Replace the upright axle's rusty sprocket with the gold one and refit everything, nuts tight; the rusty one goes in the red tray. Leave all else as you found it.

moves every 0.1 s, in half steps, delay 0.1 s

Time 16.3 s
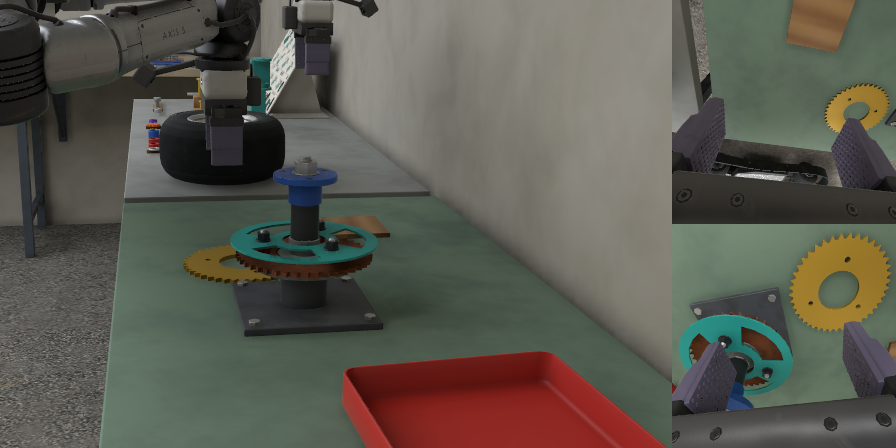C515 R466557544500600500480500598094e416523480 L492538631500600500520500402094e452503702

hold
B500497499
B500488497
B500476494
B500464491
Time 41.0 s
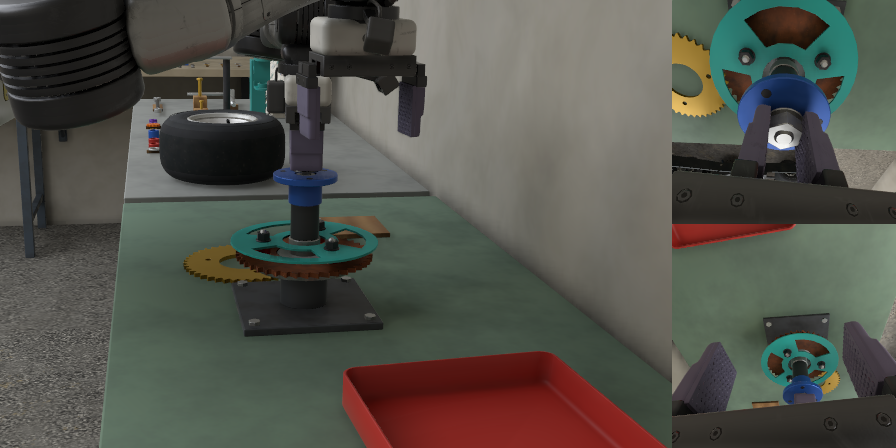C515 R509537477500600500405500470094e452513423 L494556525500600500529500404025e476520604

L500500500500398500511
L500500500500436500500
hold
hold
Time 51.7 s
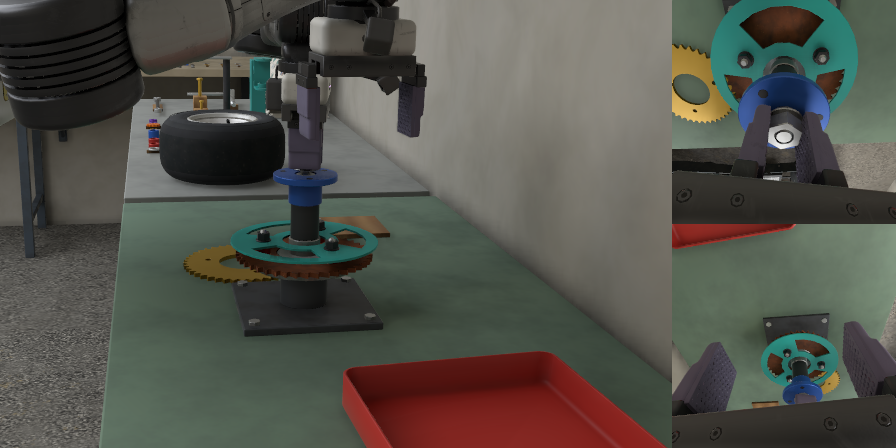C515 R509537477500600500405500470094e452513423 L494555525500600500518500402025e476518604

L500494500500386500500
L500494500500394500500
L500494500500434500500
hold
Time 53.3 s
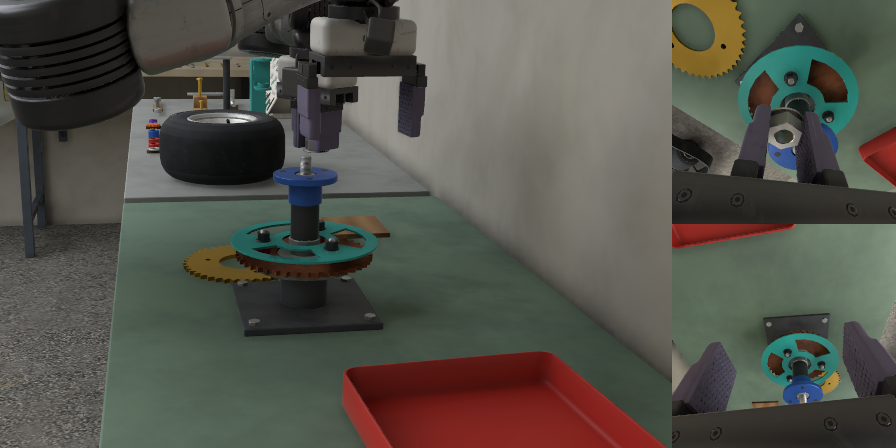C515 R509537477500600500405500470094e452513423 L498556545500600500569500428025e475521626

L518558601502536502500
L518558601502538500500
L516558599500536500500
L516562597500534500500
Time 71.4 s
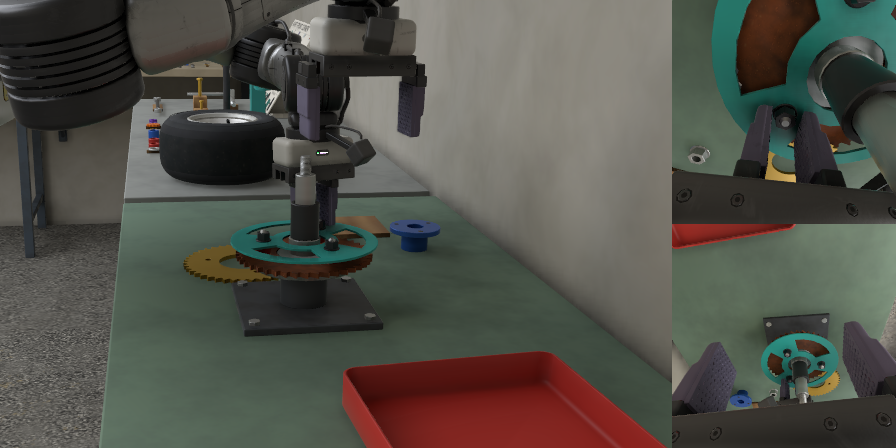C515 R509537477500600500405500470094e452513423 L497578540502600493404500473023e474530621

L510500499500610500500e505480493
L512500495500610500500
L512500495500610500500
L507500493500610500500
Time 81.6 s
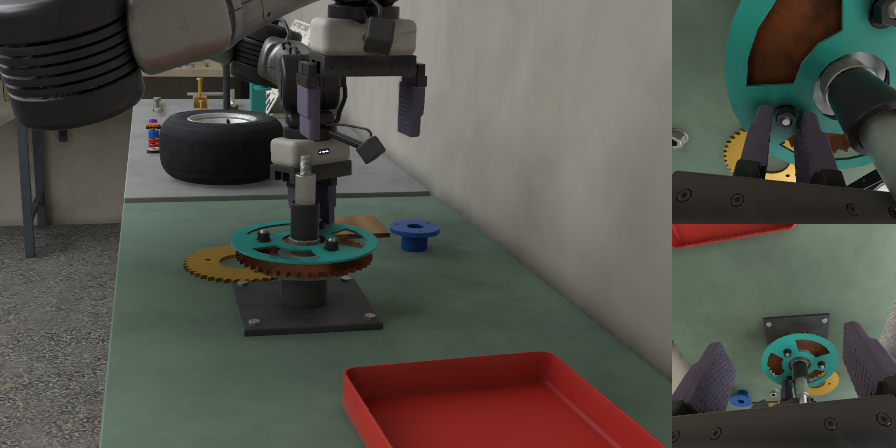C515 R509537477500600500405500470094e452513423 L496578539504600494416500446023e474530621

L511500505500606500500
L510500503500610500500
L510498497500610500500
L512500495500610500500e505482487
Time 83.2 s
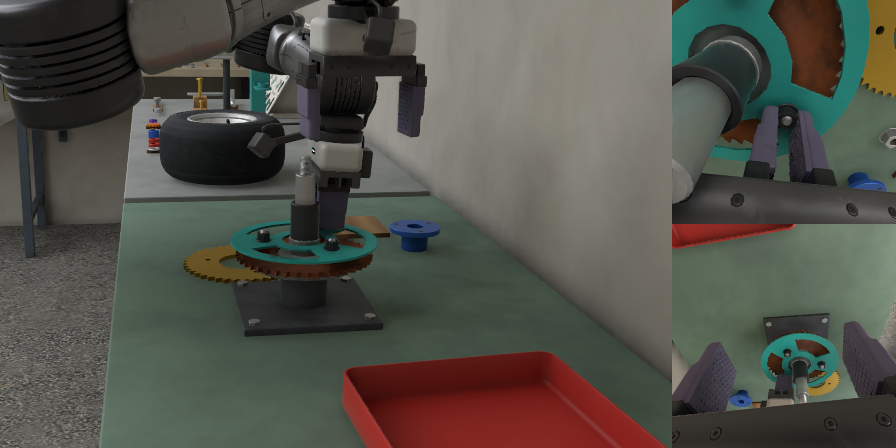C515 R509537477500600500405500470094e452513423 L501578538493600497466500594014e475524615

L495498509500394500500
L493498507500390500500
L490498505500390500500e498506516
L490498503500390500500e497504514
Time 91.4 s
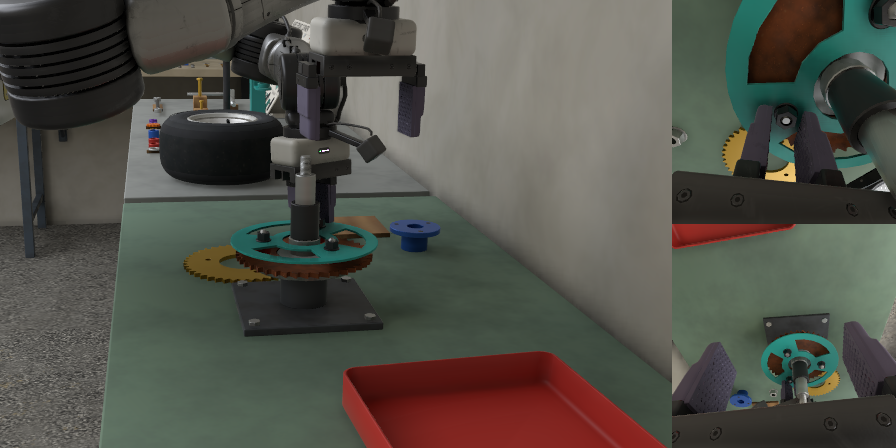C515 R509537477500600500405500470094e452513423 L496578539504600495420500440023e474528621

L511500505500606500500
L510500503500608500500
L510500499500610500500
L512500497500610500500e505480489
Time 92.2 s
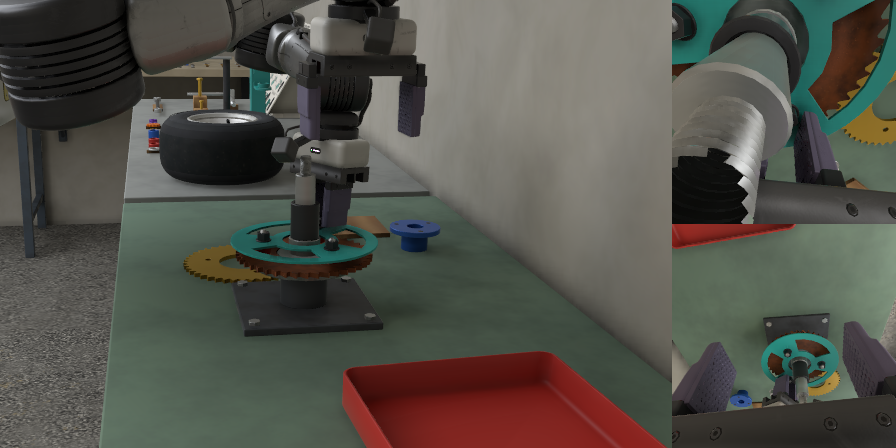C515 R509537477500600500405500470094e452513423 L500577538494600496445500584023e476523616

L501500494500564500500
hold
hold
hold
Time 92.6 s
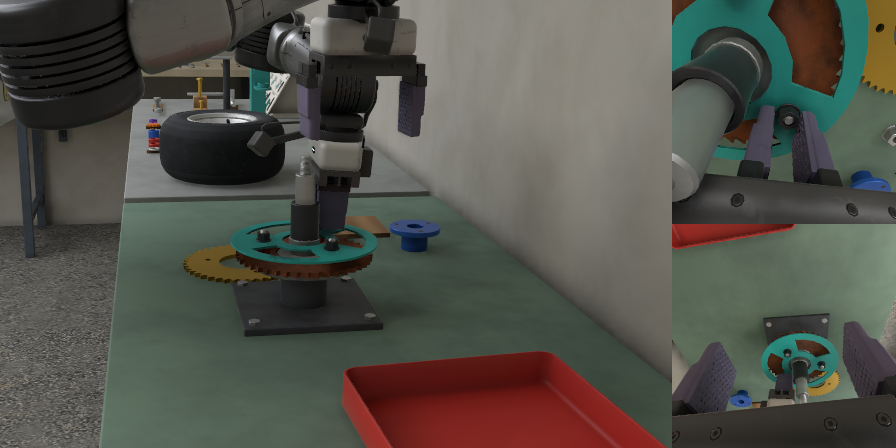C515 R509537477500600500405500470094e452513423 L501578538493600499481500598014e476523614

hold
L500500500500492500500
L498500504500454500500e499498512
L497500506500412500500
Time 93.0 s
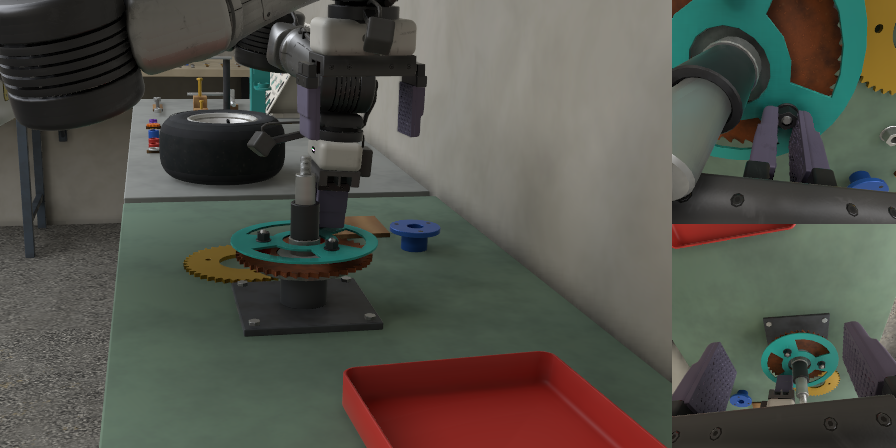C515 R509537477500600500405500470094e452513423 L501578538493600498474500597014e476523615

L495500509500394500500
L493500507500392500500
L490500505500390500500e498506516
L490500503500390500500e497504514
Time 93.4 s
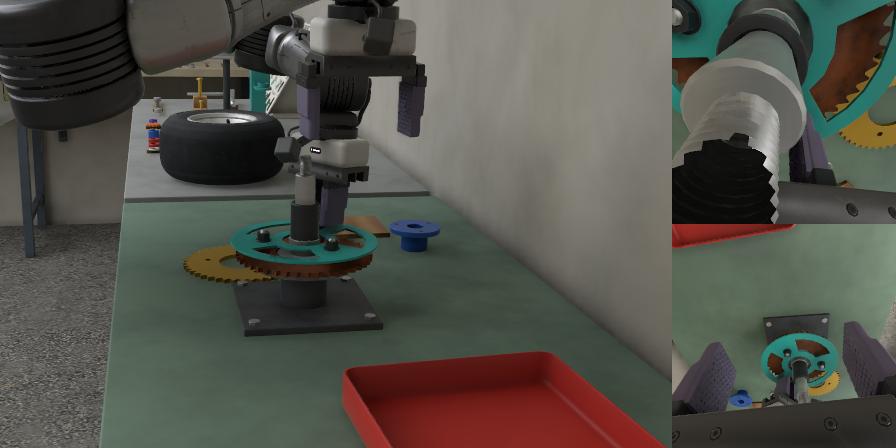C515 R509537477500600500405500470094e452513423 L499577539496600494413500549014e475525620

L490500501500388500500e497508510
L490500499500390500500
L490500497500390500500
L489500495500398500500
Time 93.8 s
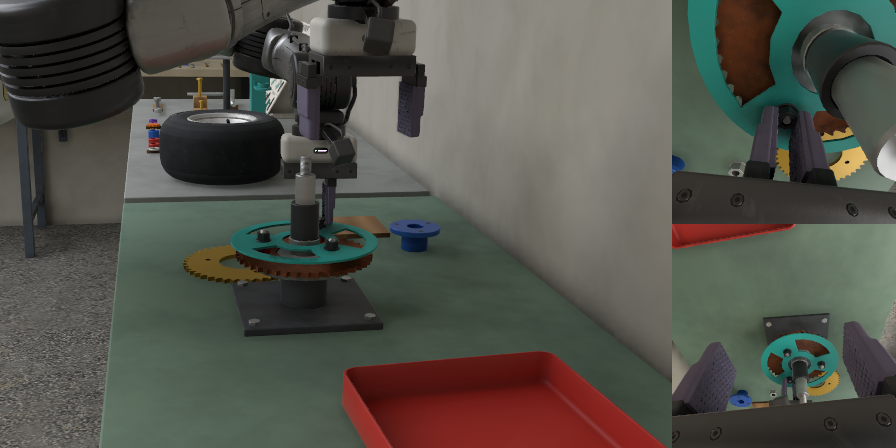C515 R509537477500600500405500470094e452513422 L497577540502600493405500468014e474527621

L494500497500436500500
L498500498500478500500
hold
hold
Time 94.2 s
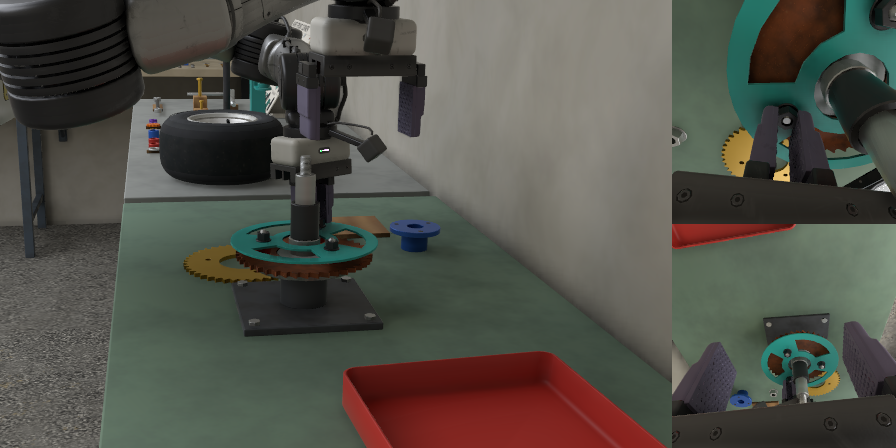C515 R509537477500600500405500470094e452513423 L496577539505600495425500434014e474529621

L500500500500500500510
L500500500500500500509
hold
hold
hold
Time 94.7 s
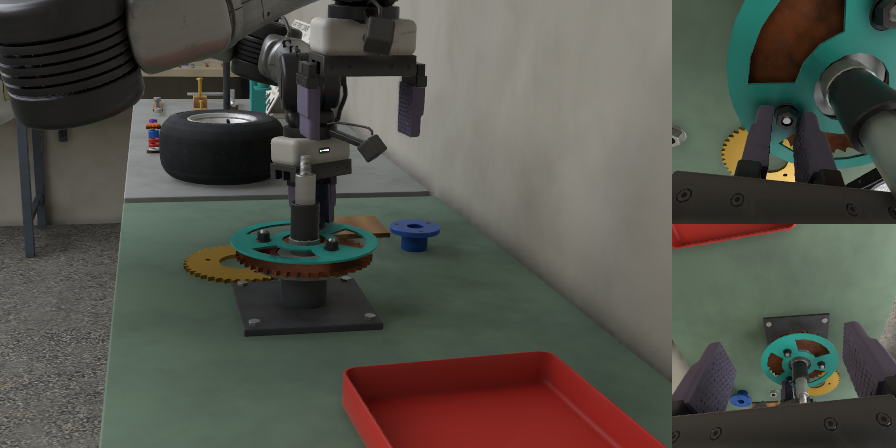C515 R509537477500600500405500470094e452513423 L496577539505600495425500434023e474529621

hold
L502500502500526500500
L506500503500570500500e504484502
L509500505500598500500
L510498503500608500500
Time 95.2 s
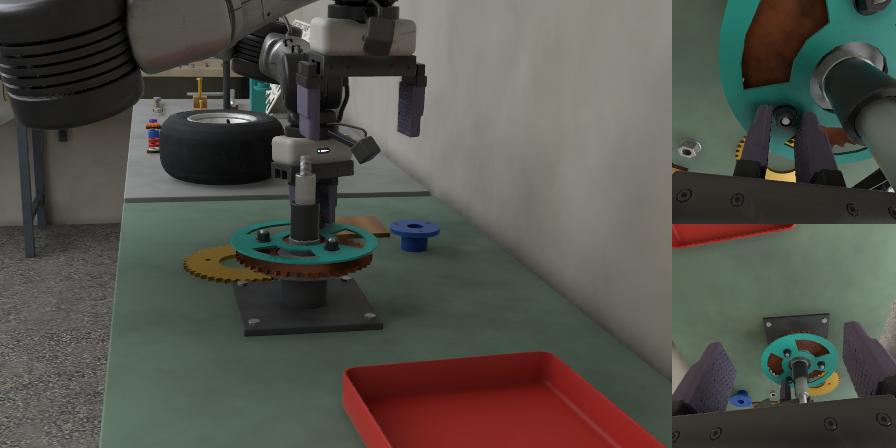C515 R509537477500600500405500470094e452513423 L497577540503600493407500464023e475527622

L510500499500610500500
L512500497500610500500
L512500497500610500500
L510500495500610500500e504482483
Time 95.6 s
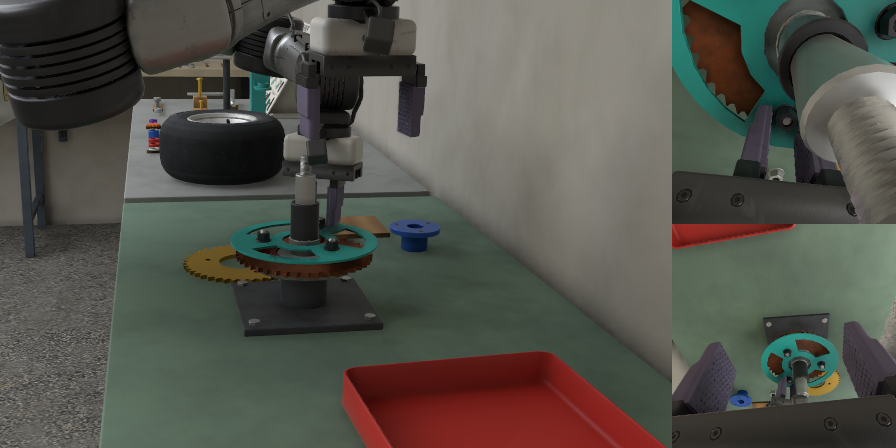C515 R509537477500600500405500470094e452513423 L499577539497600493410500544023e475525619

L507500491500610500500
L505500489500610500500
L503500492500586500484
L502500496500542498500
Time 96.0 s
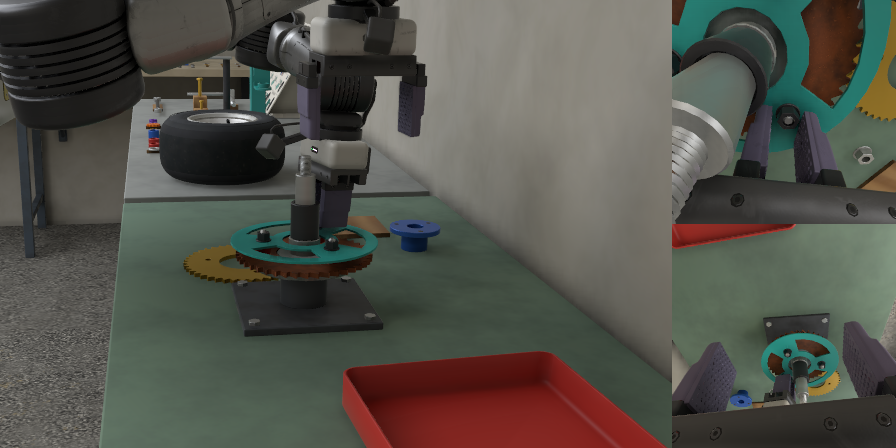C515 R509537477500600500405500470094e452513423 L501577538493600498471500596023e476523614

hold
L500500502500500500500
hold
hold
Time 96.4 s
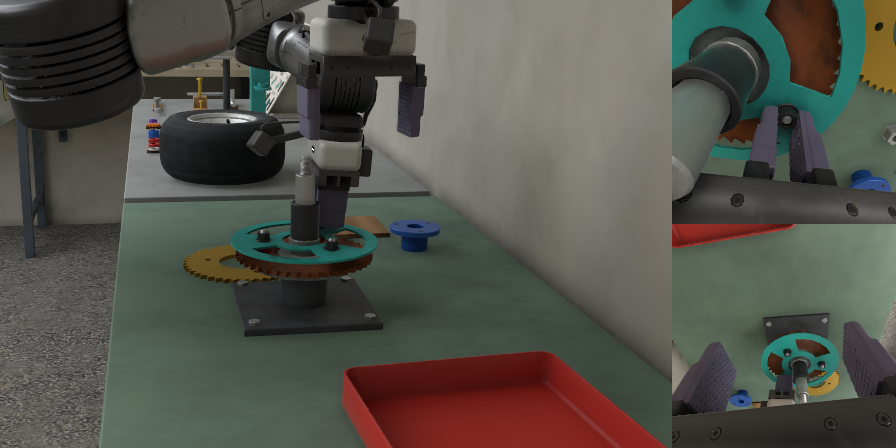C515 R509537477500600500405500470094e452513423 L501577538493600499481500598014e476522614

L500500502500474500500
L499500506500430500500
L495500509500400500500e498504522
L493500507500392500500e498504520
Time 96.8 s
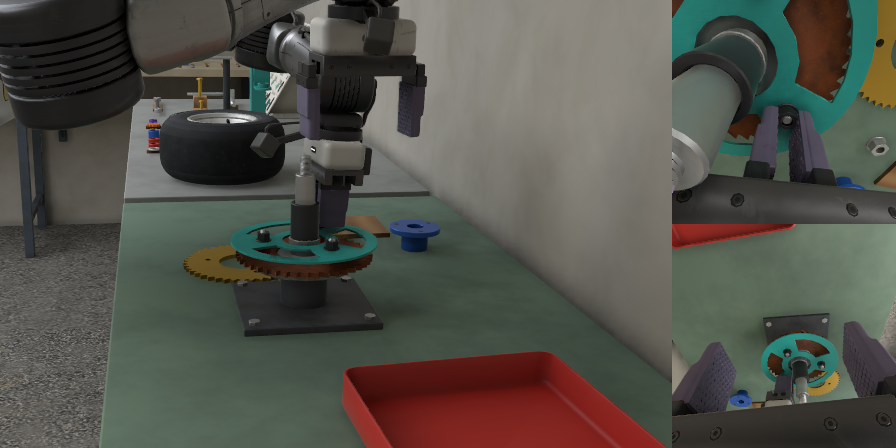C515 R509537477500600500405500470094e452513423 L500577538494600496449500586014e476523617

L493500507500390500500e496506523
L490500505500390500500e496508519
L490500501500390500500e497510510
L488500499500390500500e497512508
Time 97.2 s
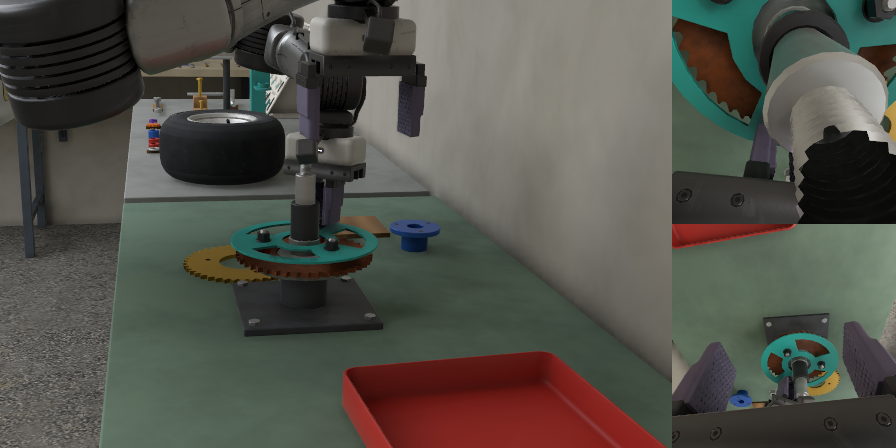C515 R509537477500600500405500470094e452513423 L498577540499600493402500519014e475525621

L490500497500390500500e496514504
L489500495500390500500e498512498
L491500495500414500510
L496500496500460500509
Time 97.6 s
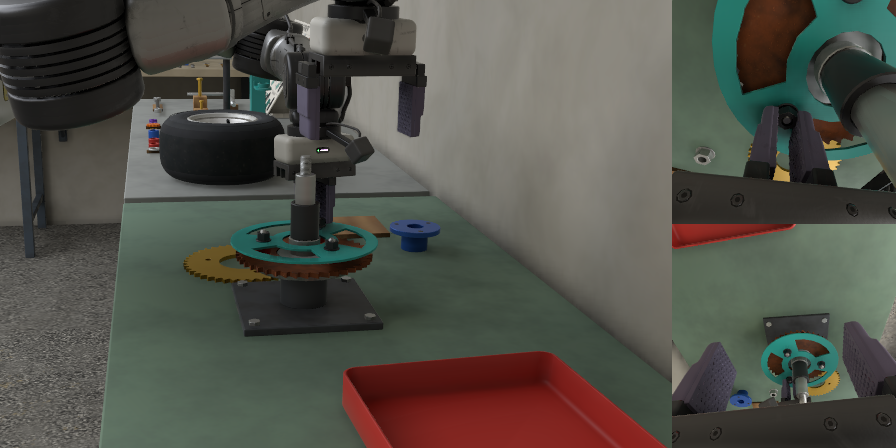C515 R509537477500600500405500470094e452513423 L496577539504600494419500442014e474528621

L498500498500490500500
hold
hold
hold
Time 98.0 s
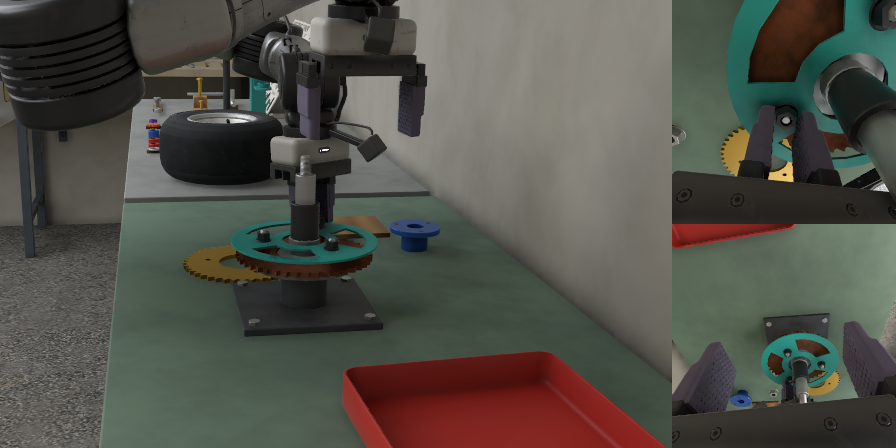C515 R509537477500600500405500470094e452513423 L496577539505600495425500434023e474528621

L504500502500526500500
L507500505500570500500
L511500505500600500500
L512500503500608500500
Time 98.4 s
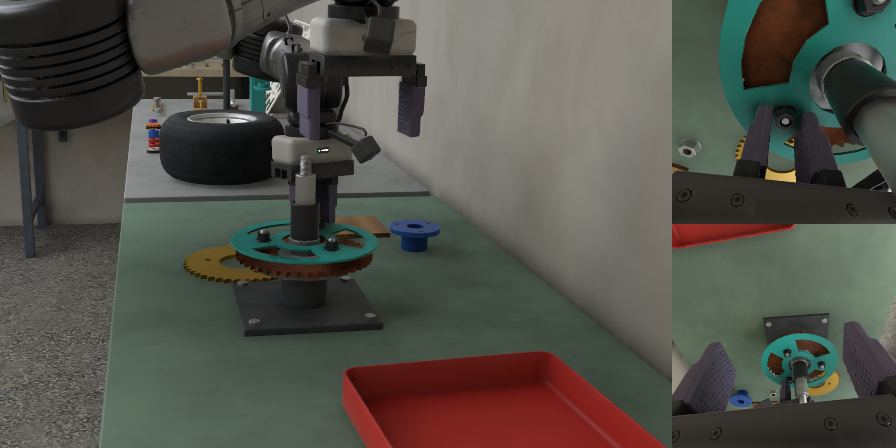C515 R509537477500600500405500470094e452513423 L497577540503600494407500463023e475527621

L510500501500610500500e505482491
L510498497500610500500
L512498495500610500500
L510500495500610500500
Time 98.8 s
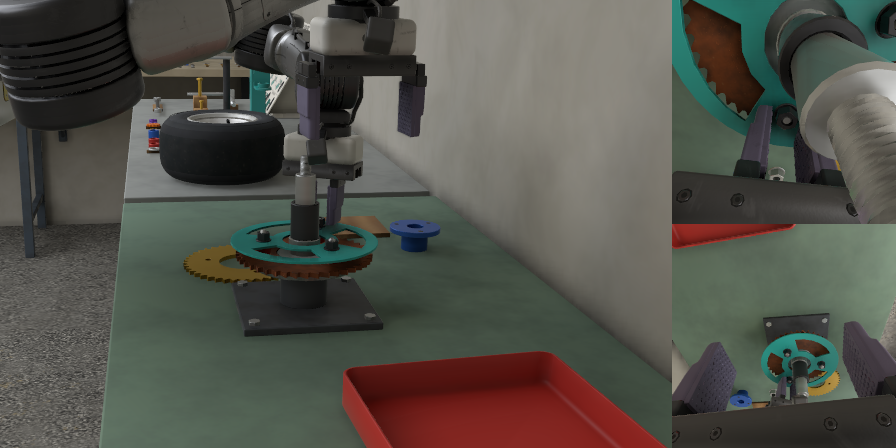C515 R509537477500600500405500470094e452513423 L499577539497600494410500544023e475524619

L507500493500610500500
L505500489500610500500e503488476
L503500492500586500484e504490477
L502500496500542500500e501492492
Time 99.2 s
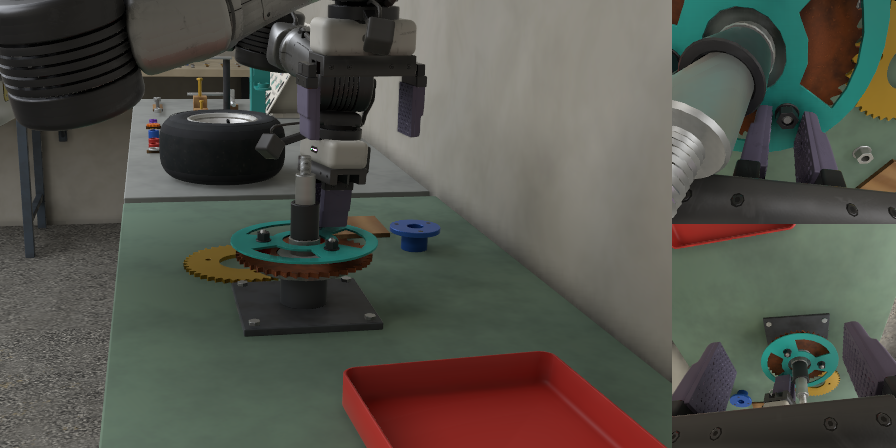C515 R509537477500600500405500470094e452513423 L501577537493600498471500596023e476522614

hold
hold
hold
hold
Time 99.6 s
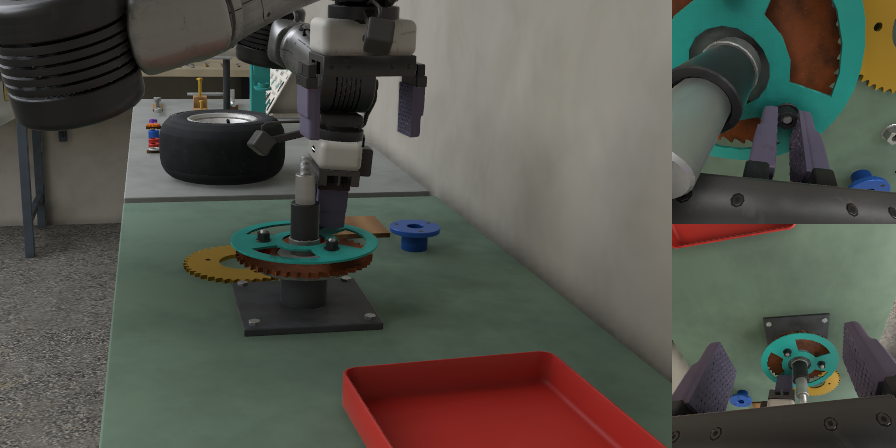C515 R509537477500600500405500470094e452513423 L501577538493600499481500598014e476521614

L500500502500474500500
L499500506500430500500
L495500509500400498500
L493500507500390498500
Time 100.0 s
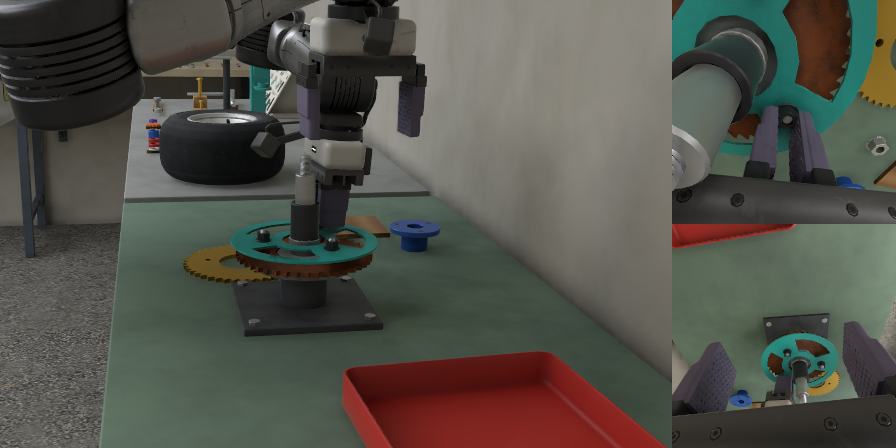C515 R509537477500600500405500470094e452513423 L500577538494600496449500586014e476523617

L490500505500390500500e496504523
L490500503500390500500
L490500501500390500500
L488500499498390500500
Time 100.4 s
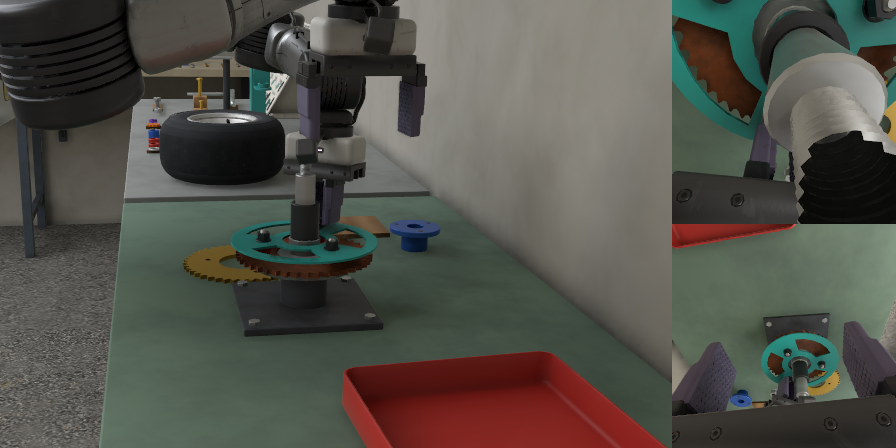C515 R509537477500600500405500470094e452513423 L498577540499600494402500519014e475525621

L490500497498390500500
L489500495500390500500e498508500
L491500495500416500500
L496500496500460500500
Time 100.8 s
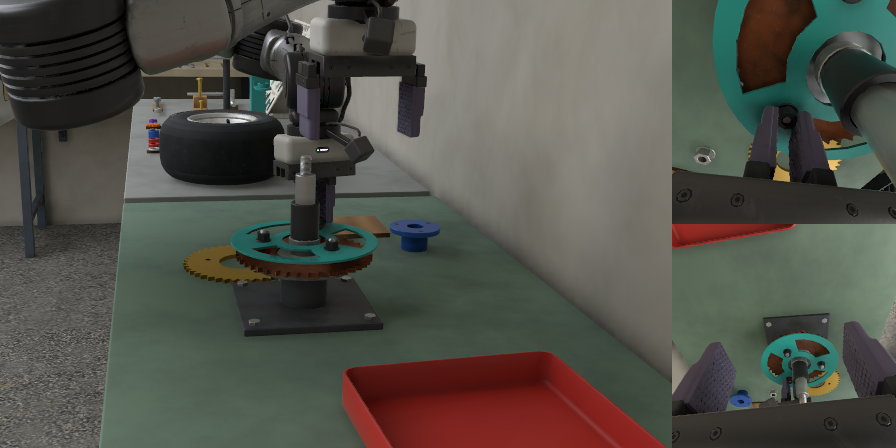C515 R509537477500600500405500470094e452513423 L496577539504600495419500442014e474527621

hold
hold
L500500500500500500510
L500500500500500500509
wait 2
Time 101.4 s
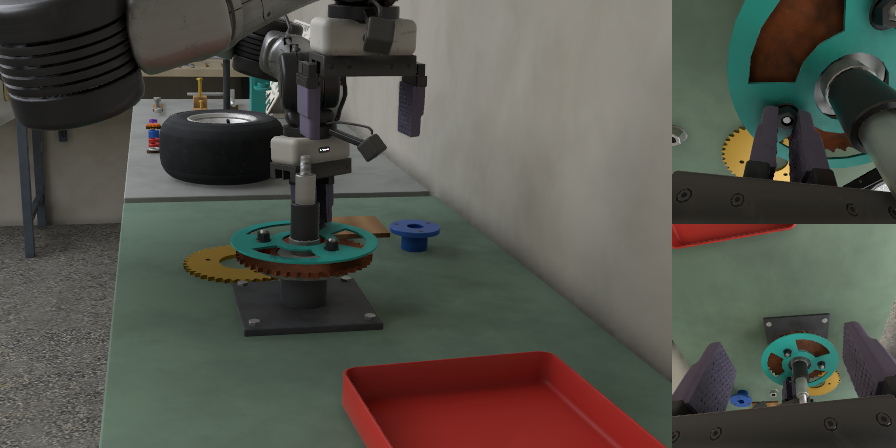C515 R509537477500600500405500470094e452513423 L496577539505600495425500434014e474527621

hold
hold
L500500500500508500500
L504500502500546500500
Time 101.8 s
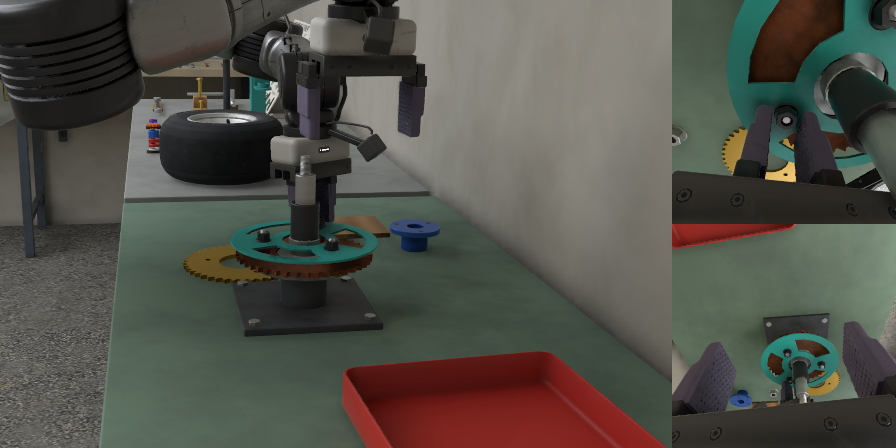C515 R509537477500600500405500470094e452513423 L496577539505600495423500436023e474527621

L509500505500588500500
L511500505500606500500
L512500501500610500500
L512498497500610500500e505482489
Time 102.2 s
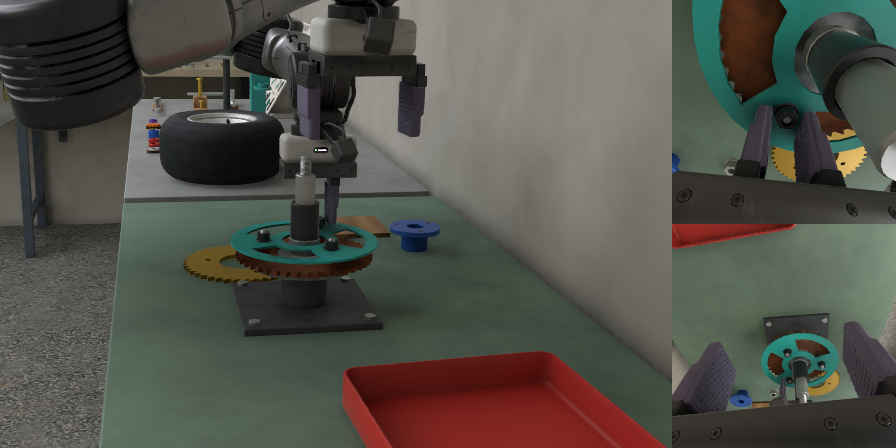C515 R509537477500600500405500470094e452513423 L498577540500600493400500504023e475526621

L510498497500610500500
L510500495500610500500
L507500493500610500500
L507500491500610500500
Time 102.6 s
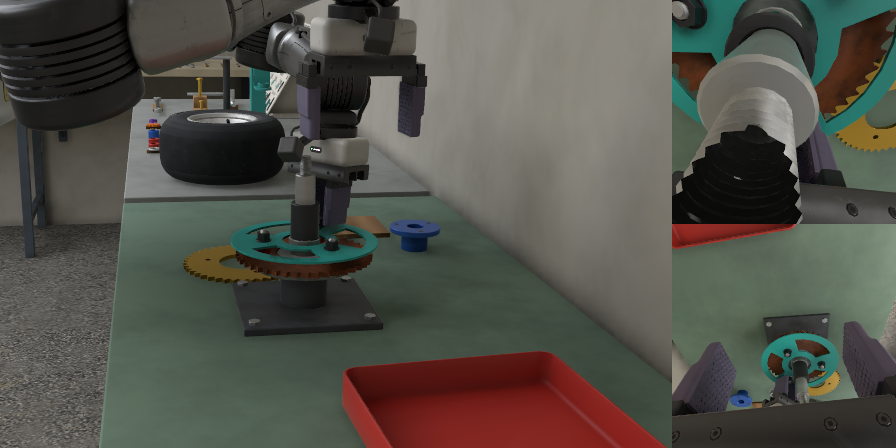C515 R509537477500600500405500470094e452513423 L500577539495600495436500577023e476523618

L505500491500602500484e504486477
L503500494500564500500
L502500498500522500500
hold
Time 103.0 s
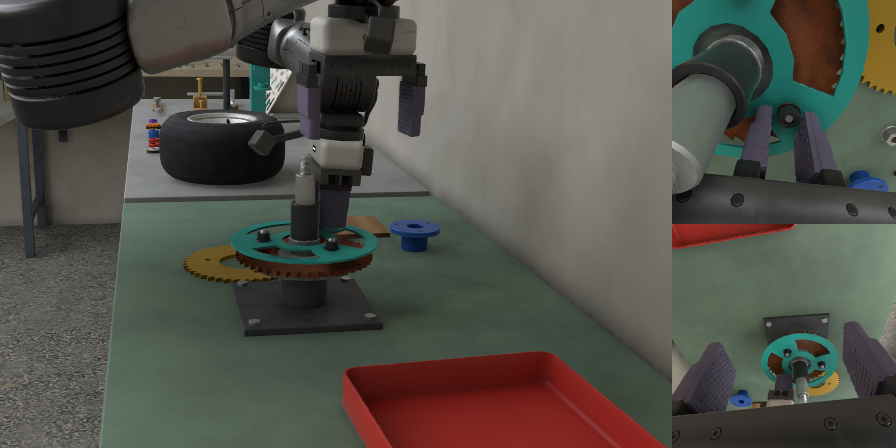C515 R509537477500600500405500470094e452513423 L501577537493600498480500598019e476521614

L498500502500500500500
hold
L498500500500492500500
L496500502500454500500
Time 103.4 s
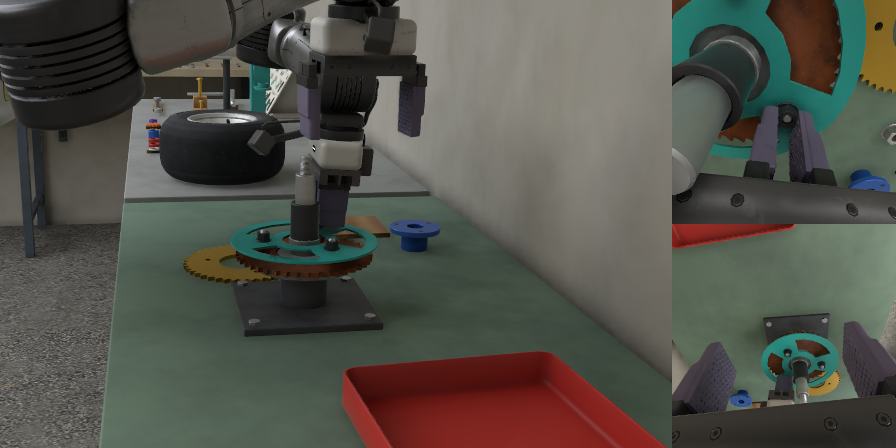C515 R509537477500600500405500470094e452513423 L501577538493600498478500598014e476521615

L495500507500412500500
L493500507500394500500
L491500507500390500500e498504520
L490500503500390500500
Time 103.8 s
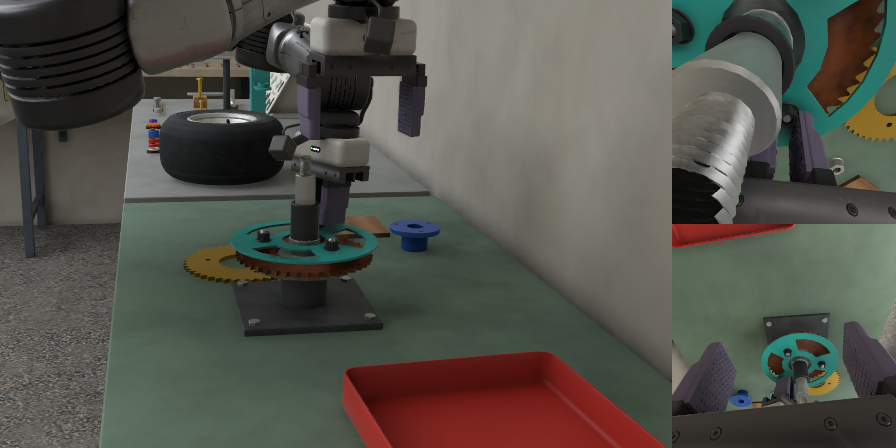C515 R509537477500600500405500470094e452513423 L500577539496600494418500557014e475523619

L488500501500390500500
L488500499500390500500
L488500497500390500500
L489500495500390500500e498508500
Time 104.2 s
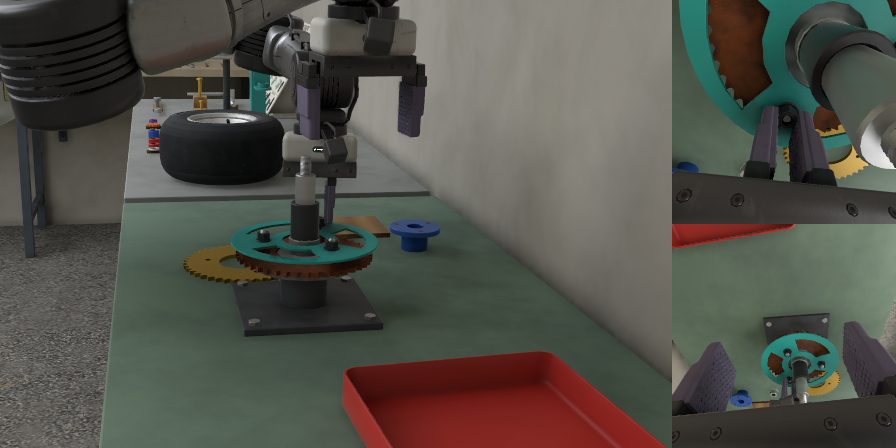C515 R509537477500600500405500470094e452513423 L497577540502600493403500477014e475526622

L491500493500398500510e499506494
L495500494500436500509
hold
hold
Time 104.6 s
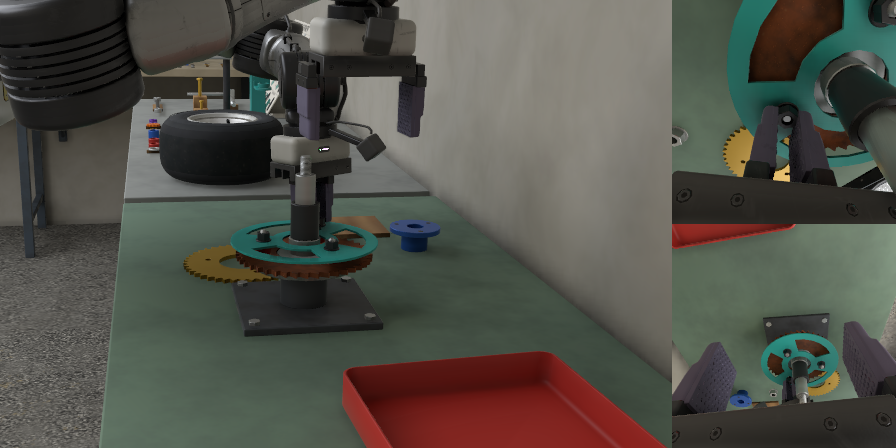C515 R509537477500600500405500470094e452513423 L496577539505600495425500434020e475527621

L500500500500500500500
hold
L500500500500506500500
L504500502500540500500
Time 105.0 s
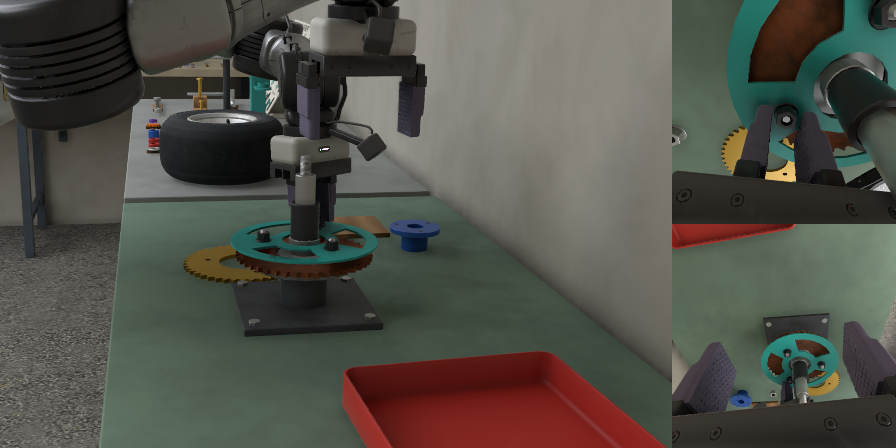C515 R509537477500600500405500470094e452513423 L496577539505600495424500435023e475527621

L506500503500574500500
L509500505500588500500
L510500503500592500500
L510500501500592500500e504486496
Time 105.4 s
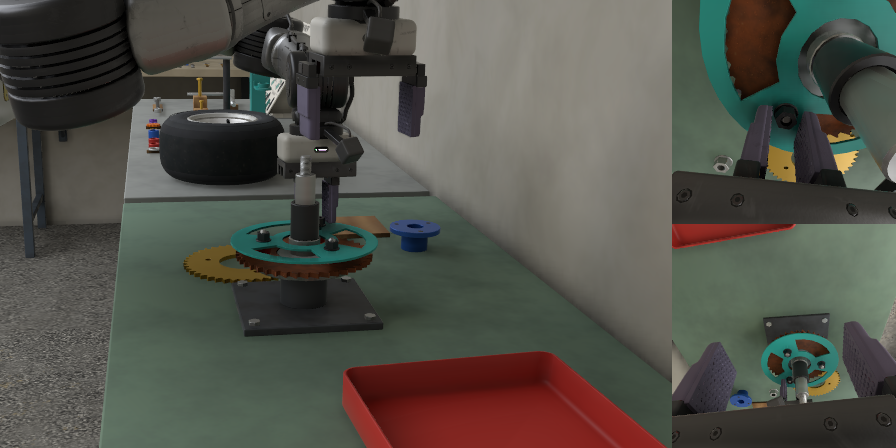C515 R509537477500600500405500470094e452513423 L498577540501600493400500492023e475526621

L508500497500584500484e503484494
L506500499500552500500
L502500500500518500500
hold
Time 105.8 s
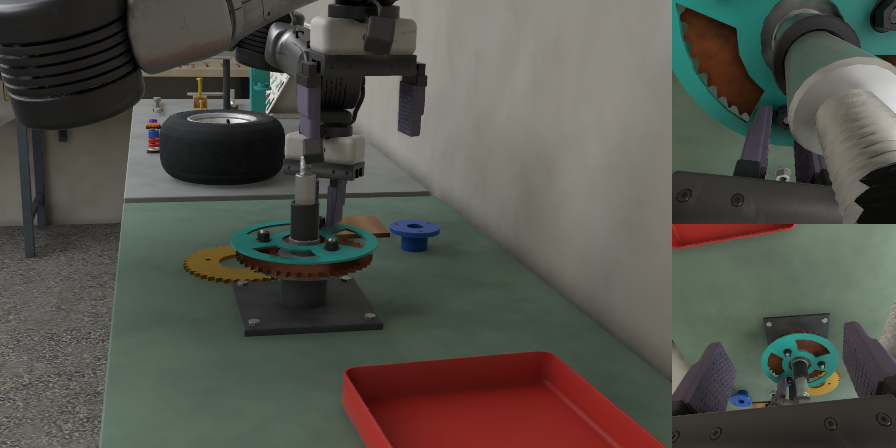C515 R509537477500600500405500470094e452513423 L499577540498600493405500532019e475523620

L500500500500500500500
hold
L500498500500494500500
L496498500500462500500
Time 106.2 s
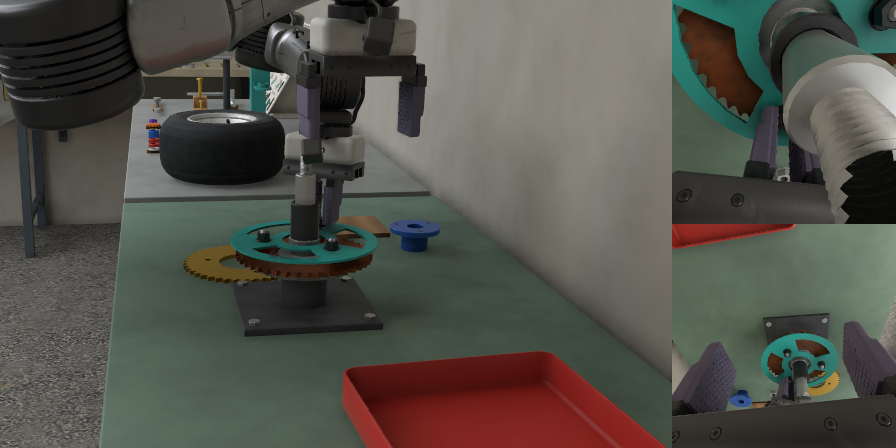C515 R509537477500600500405500470094e452513423 L499577540498600493405500531014e475524620

L492496501500426500500
L492496499500410500500
L490494499500410500500
L492494497500410500500e500502498
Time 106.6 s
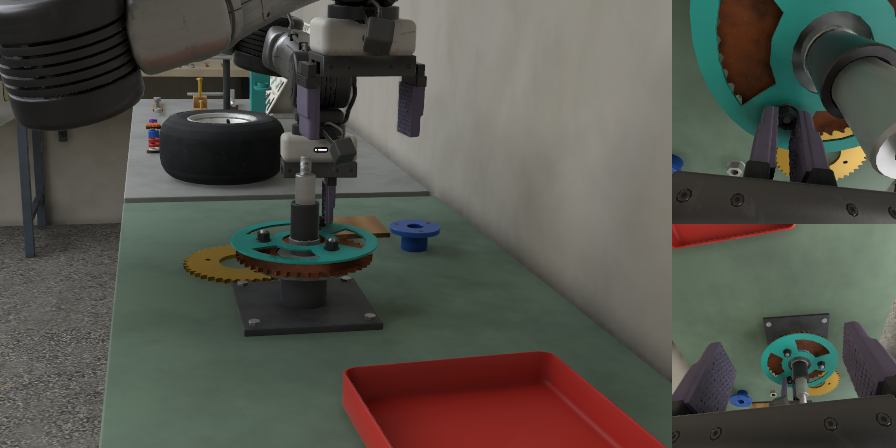C515 R509537477500600500405500470094e452513423 L497577540502600493405500470014e475526622

L494496497500414500500
L496498496500448500500
L496500498500482500500
hold
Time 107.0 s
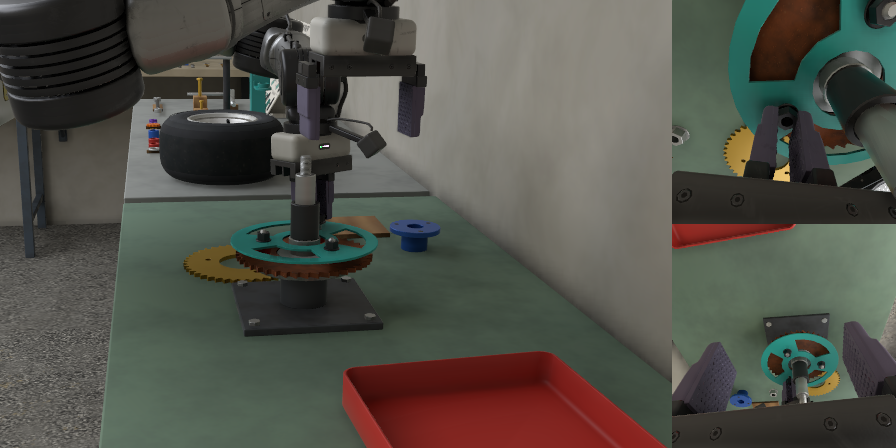C515 R509537477500600500405500470094e452513423 L496576539505600495425500434014e475526621

hold
hold
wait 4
L500484500
L500468504
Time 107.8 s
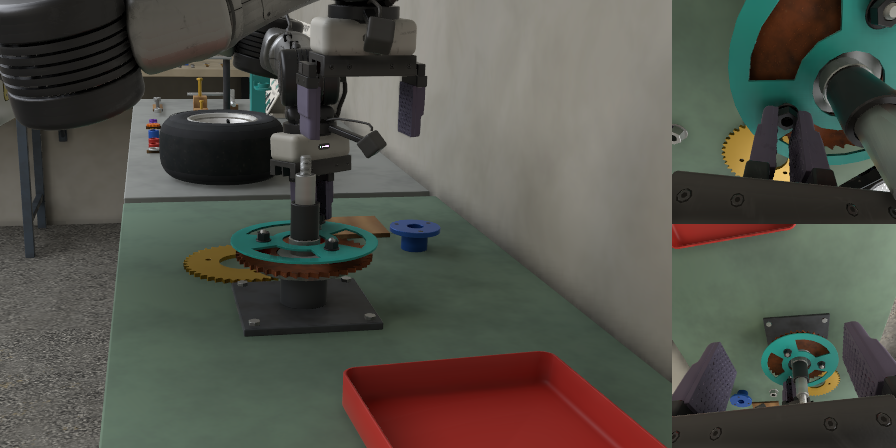C515 R509537477500600500405500470094e452513423 L496575539505600495425500434014e475526621

L506470523
L517486545
L523512568
L529538583
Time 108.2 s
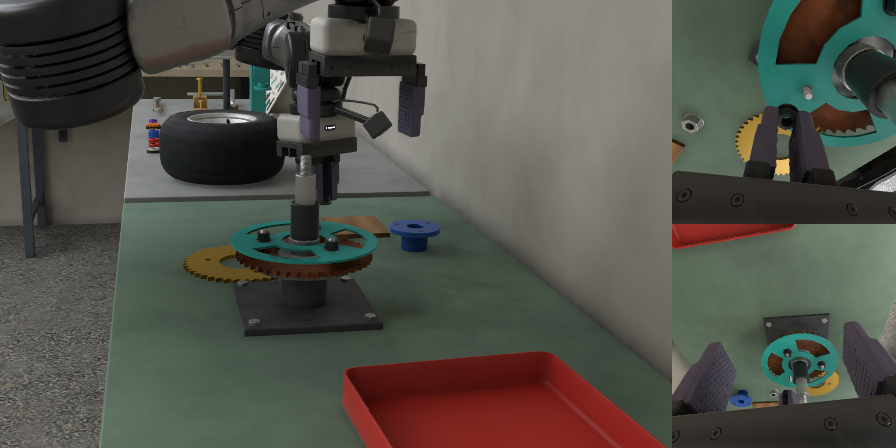C515 R509537477500600500405500470094e452513423 L499572548505600495425500434014e474524629

L532552595e477516573
L534554599
L534562591
L528570578
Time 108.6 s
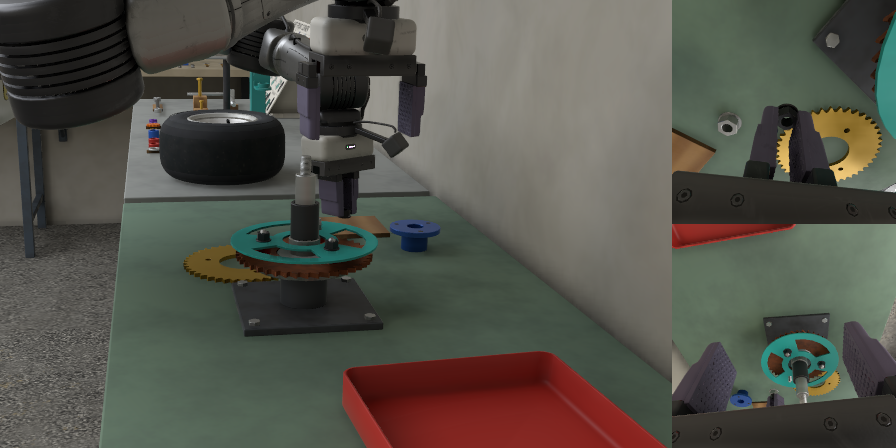C515 R509537477500600500405500470094e452513423 L507585569504600495425500434014e468529644

L517574550
L509574527
L503556510
L500534502
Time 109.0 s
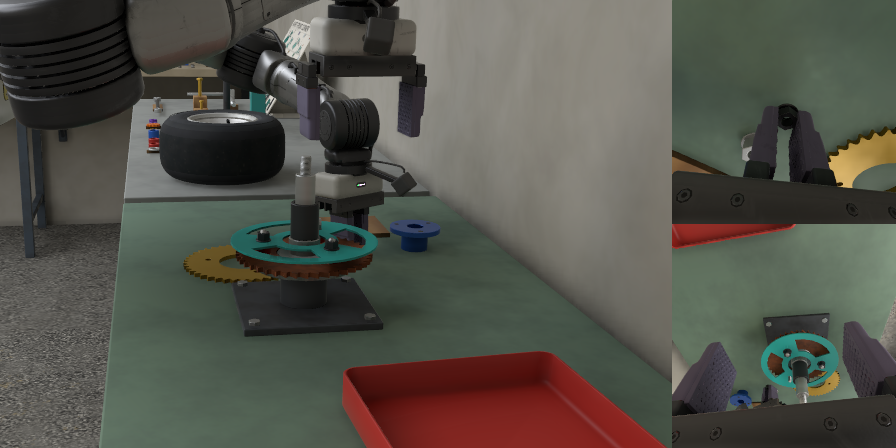C515 R509537477500600500405500470094e452513422 L509600577504600495425500434014e465536647

L502516500
L500506500500500500516
hold
hold
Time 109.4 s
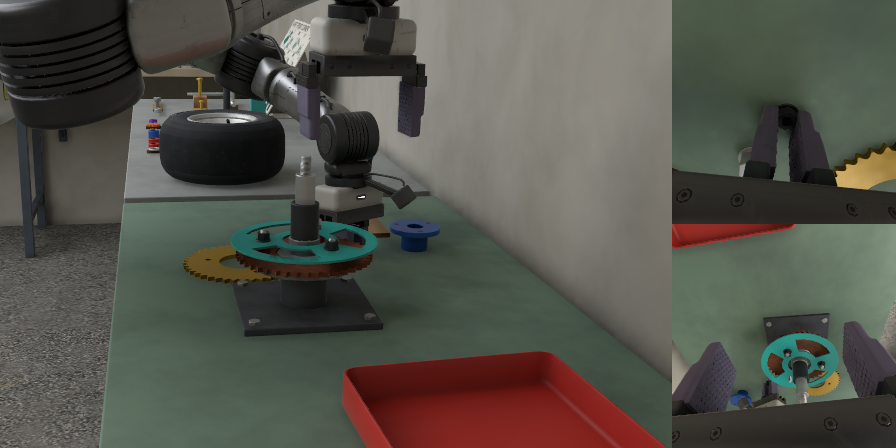C515 R509537477500600500405500470094e452513423 L509602577505600495425500434015e465537647

hold
hold
hold
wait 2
R493506511500514500460 L500482500
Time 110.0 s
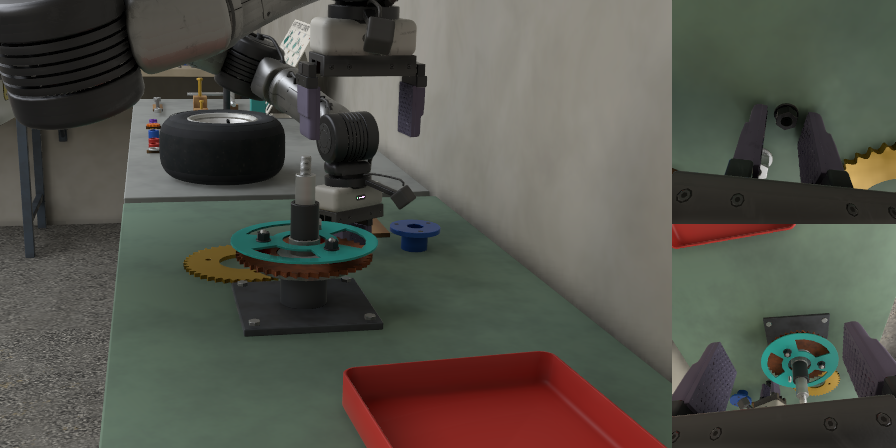C515 R509537477500600500405500470094e452513423 L509602577505600495425500434030e465537647

R484512524502532500460 L500462498500502500500e507474507
R472522541502554500460 L502436498500512500500
R464530556502574500500 L502418498502524502500
R458534563504584500460 L501416494502546502500
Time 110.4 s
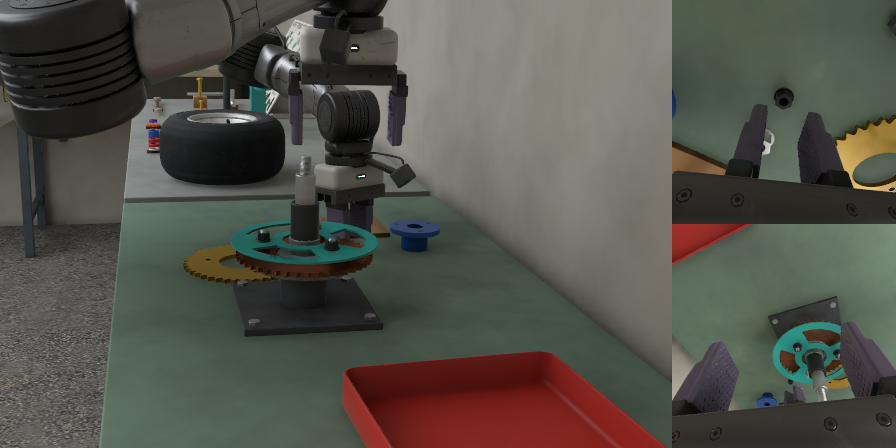C515 R503542485501600501400501509081e453516424 L509589576504600495419500441030e467530648

R456534563504588500460 L501422490504568502500
R456534563504588500460 L499430488506580501500
R458534565504588500467e518518522 L501436488506584501500e515450486
R458534563504590500500e521518526 L503444490506576501500
